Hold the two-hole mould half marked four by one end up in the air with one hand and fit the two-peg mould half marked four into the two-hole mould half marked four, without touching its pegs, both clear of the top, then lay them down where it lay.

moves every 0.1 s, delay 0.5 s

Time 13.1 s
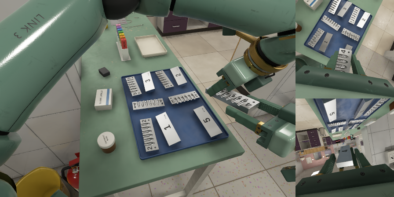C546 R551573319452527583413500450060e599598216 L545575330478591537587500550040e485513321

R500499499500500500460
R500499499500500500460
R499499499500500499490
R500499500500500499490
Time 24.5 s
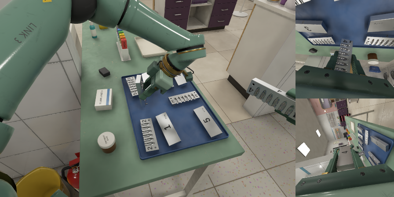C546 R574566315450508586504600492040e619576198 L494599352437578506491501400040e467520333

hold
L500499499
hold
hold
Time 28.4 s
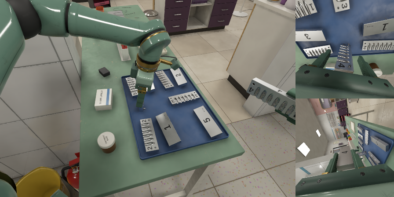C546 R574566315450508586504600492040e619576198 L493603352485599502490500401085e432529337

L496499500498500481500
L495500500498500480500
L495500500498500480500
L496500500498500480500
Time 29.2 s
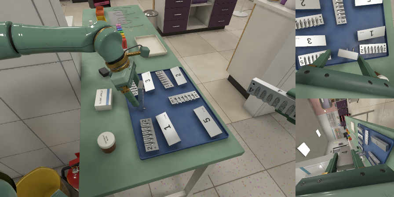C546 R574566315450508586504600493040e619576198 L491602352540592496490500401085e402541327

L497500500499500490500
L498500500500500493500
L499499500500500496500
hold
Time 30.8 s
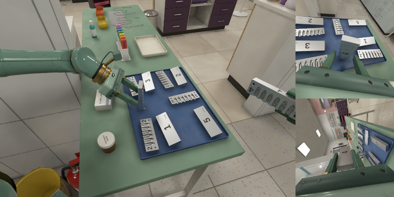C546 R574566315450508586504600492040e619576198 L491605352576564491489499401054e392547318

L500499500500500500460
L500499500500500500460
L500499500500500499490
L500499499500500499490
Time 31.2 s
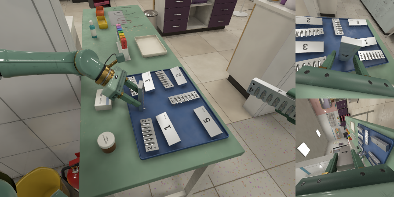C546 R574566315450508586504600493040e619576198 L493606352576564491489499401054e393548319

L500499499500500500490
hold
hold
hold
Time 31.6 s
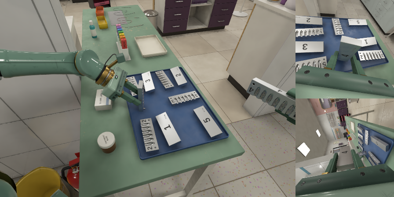C546 R574566315450508586504600492040e619576198 L493606352576564491489499401040e393548319

hold
hold
hold
L499495500
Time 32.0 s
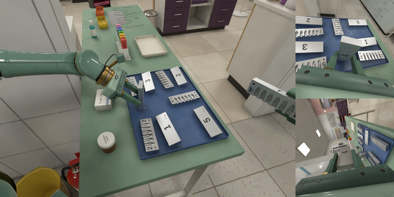C546 R574566315450508586504600492040e619576198 L493606352576564491489499401040e393548319

L500491500
L501484499
L502479498499499499500
L504475496496499499500
L508476493493498498500
L515480489489497497500
L520484486486496496500
L523486484483495496500
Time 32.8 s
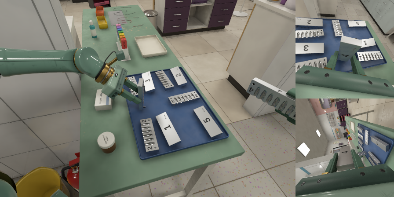C546 R574566315450508586504600492040e619576198 L493602352576564491489499401040e392547318

L524487483482495496500e511500509
L524488482481495495500
L524488483482494495500
L525488483481494495500
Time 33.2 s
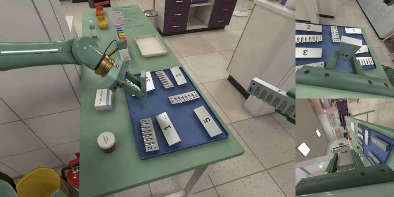C546 R574566315450508586504600493040e619576198 L497594349578561487492489401040e393546319

L524488483482495496500
L524488483482495496500
L524487483482495495500
L523488484482495495500
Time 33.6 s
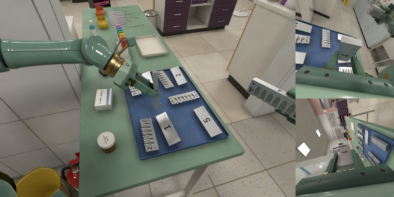C546 R574566315450508586504600492040e619576198 L506589343582553478498465407040e397546322

L522489485483495496500
L523489485483494496500
L524487485482494495500
L524487484482495495500
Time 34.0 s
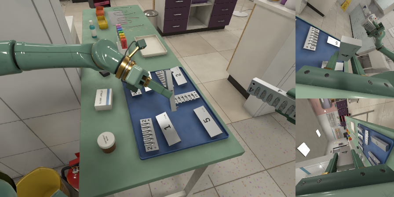C546 R574566315450508586504600492040e619576198 L517584335587541472502441419040e402549326

L523488484482495496500
L523488485482494496500
L524487485481494495500
L524488484481495495500
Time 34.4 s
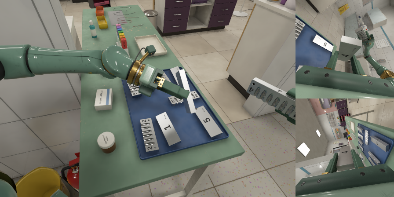C546 R574566315450508586504600492040e619576198 L528579328592527470504420440040e408553329

L524488484482495495500
L523488485482494496500
L523488485482494496500
L524489486485495496500
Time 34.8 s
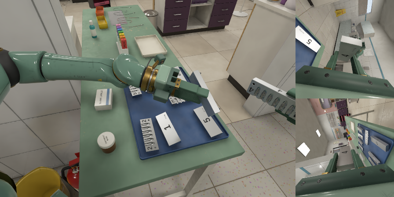C546 R574566315450508586504600492040e619576198 L538574322595514472503407464040e415558331

L524492487489497497500
L523493489492498498500
L520495490495498499500
L515497493498499499500
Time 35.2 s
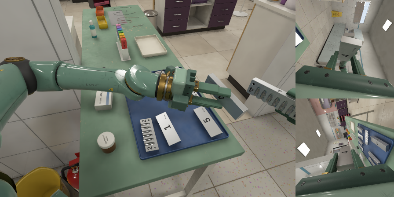C546 R574566315450508586504600492040e619576198 L547570317597503477500401488040e421563331

L509498495
L504498498
hold
hold
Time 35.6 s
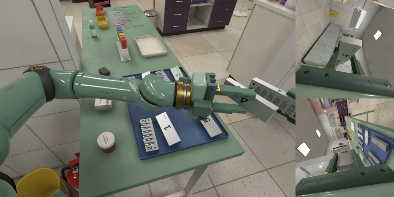C546 R574566315450508586504600492040e619576198 L558566311598495482496400507040e433570332

L499499499
hold
hold
L502499499
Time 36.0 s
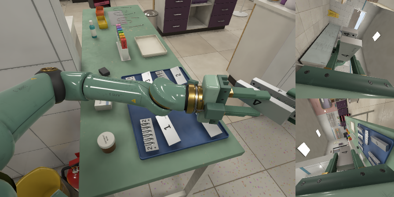C546 R574566315450508586504600492040e619576198 L562566310598494483496400508040e436571332

L504499498
L508499497500501499500
L510500497500502499500
L509500498
L506499498500501500500
hold
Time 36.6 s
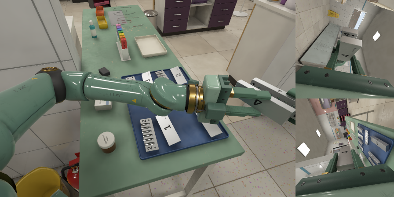C546 R574566315450508586504600492040e619576198 L562566309598494483496400508040e436571332

hold
hold
L500499500
L502500501
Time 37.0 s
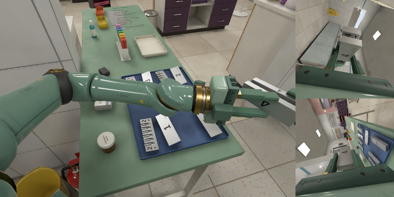C546 R574566315450508586504600492040e619576198 L566566309598494481495400508040e440572332

L503500502499501499500
L504499502
L505499503
L505499503
L506499503
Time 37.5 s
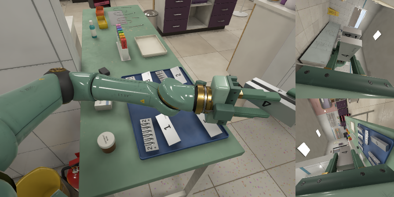C546 R574566315450508586504600492040e619576198 L567566309598494480495400508040e441571332

L506499503
L505499503
hold
L500499500
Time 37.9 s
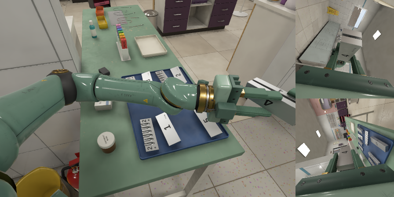C546 R575566315451509586504600492040e619576198 L568566310598493479495401509040e443572332

L498499499500499500500
L497499498
L497499498
hold
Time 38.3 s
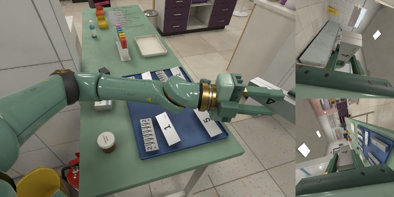C546 R575566315451509587504600492040e619575198 L570566311598493479495401509040e444572332

hold
hold
R499499499500500500520
hold
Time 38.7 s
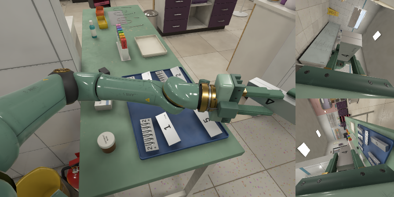C546 R574566315450509586504600492040e619576198 L569566310598493481495401509040e444572332

L499498499
hold
R501499498
R504499496
R508498491
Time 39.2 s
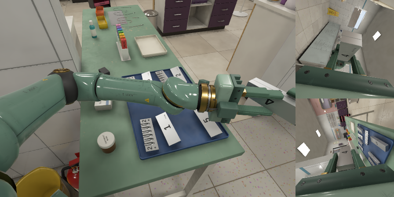C546 R574566315450509586504600492060e619575198 L569566310598494480495401509040e443572332

R512498485
R518497479 L499499500
R522496474 L498500500500500501500
R523496474 L497502501499501503500
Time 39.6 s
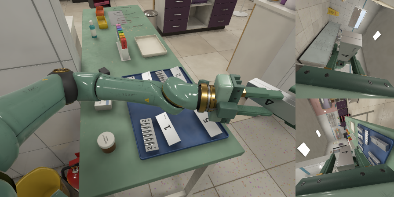C546 R574566314450509586504600492060e619575198 L569566310598494480495401509040e443572332

R520497477 L495504502498502507500
R516497482 L492508504497503511500
R510498488 L490511505496504514500
R505499493 L488514507495504516500
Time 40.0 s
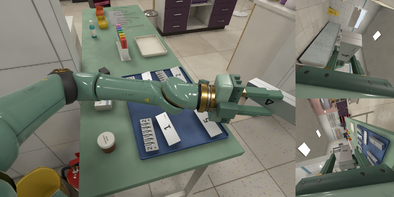C546 R581565307450509586504600492060e619573188 L569567310598494480495401509040e443571332

L487514507495504517500
L486514507496504518500
L486514507496504518500
L486514507495504518500
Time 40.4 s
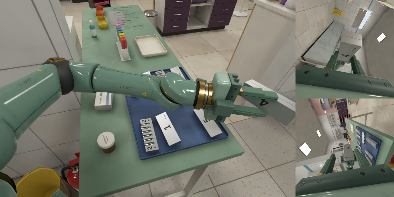C546 R588564299450509586504600492060e618571180 L567569311597503478506401512040e442563335

L486513507495504518500
L486513506496504517500
L486513506496504517500
L486514506495505518500
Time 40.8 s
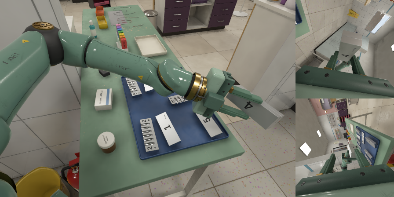C546 R590564298450509586504600492060e618571179 L562576314592525471531406518040e441543339

L485514506495505518500e524473491
L485514506495504518500e523478491
L485513506495504518500e519488494
L484513506495505519500e517498497
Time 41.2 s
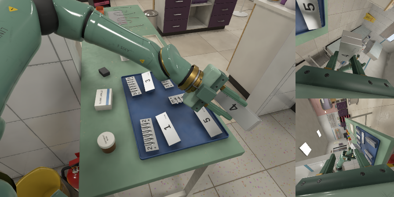C546 R590564298450509586504600492060e618571179 L556582317581545463555419522040e445525337

Re500501500 L484515506495505518500e515506499
R500499500 L484515507495505518500e514511501
L484513506495505518500e515513501
L484514505495504518500e516515501
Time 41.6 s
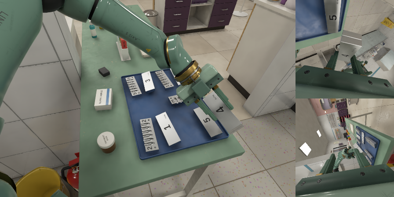C546 R590564298450509586504600492060e618571179 L549588320565561455575438523040e454514334

L485512505495504517500e516515500
L486512504495504516500e516517500
L488510504496504514500e515517500
L490508503497503512500e512516500
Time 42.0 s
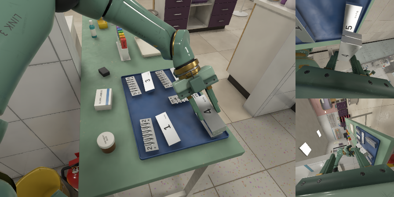C546 R590563298450509586504600492060e618571179 L543594323544572446590461521040e460515333

L493505501498502508500e507512500
L496503500499501504500e504507500
Le501503500
hold
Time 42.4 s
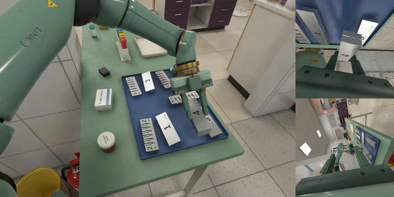C546 R590564298450509586504600492060e618571179 L536599326522576439597487518040e466521333

hold
hold
L500501499
L500504498e500506502
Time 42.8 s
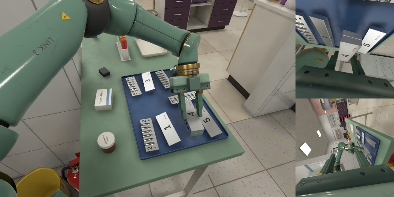C546 R590564298450509586504600492060e618571179 L533602327510577437599499515040e470526333

L500507497e499510503
L500510497e500512503
L501512498500500500500e501514502
L500513499e501514502
L500509500e500511502
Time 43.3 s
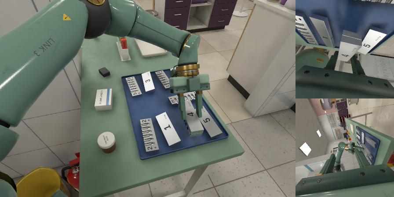C546 R590564298450509586504600492060e618571179 L533603327510577436599500515040e470527333

L500504500e499508502
L499501500500500500500
hold
hold
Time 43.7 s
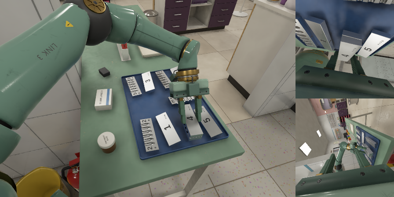C546 R590564298450509586504600492060e618571179 L534608326509576436599500515040e470533334

hold
L500499499
L500501499
L500503499e499508501
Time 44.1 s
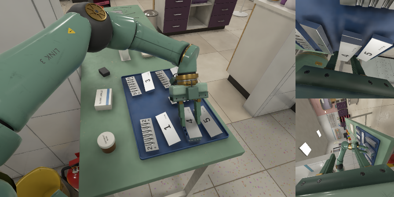C546 R590564298450509586504600492060e618571179 L533610326510576436599500515040e469535334

L499504500e499510502
L499504500e498508501
L499503500
L500504500
L500499500500500500500
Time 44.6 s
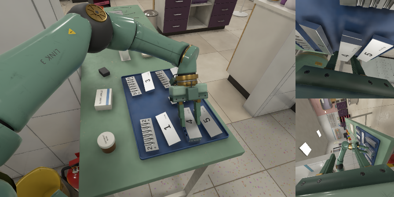C546 R590564298450509586504600492060e618571179 L533611326509576436599500515040e469535335

hold
hold
hold
hold
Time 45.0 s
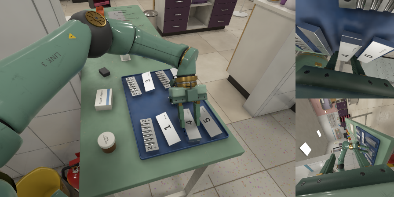C546 R590564298450509586504600492060e618571179 L534612327510576436599500515040e469539335

hold
L499499499500500500514
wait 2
L500500500
hold
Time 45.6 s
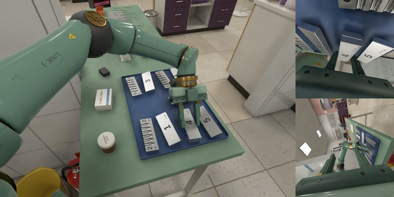C546 R590564298450509586504600492060e618571179 L534612326510576436599500515040e468538335

L500498500
L499495500
L499489502
L499482505
L498473509
L498467512
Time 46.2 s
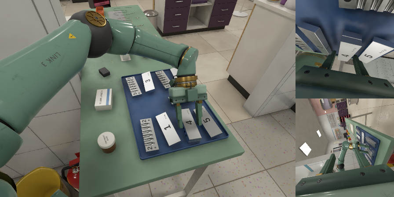C546 R590564298450509586504600492060e618571179 L534612326510576436599500515054e468538335

L497464514
L497464515
L497471512
L498479509
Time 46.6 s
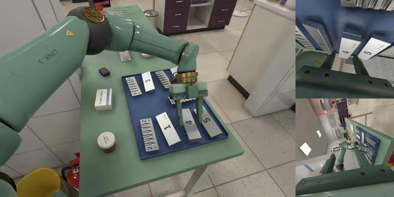C546 R590564298450509586504600492060e618571179 L533608327510576436599500515054e468536335

L499489504
L500495501
hold
hold
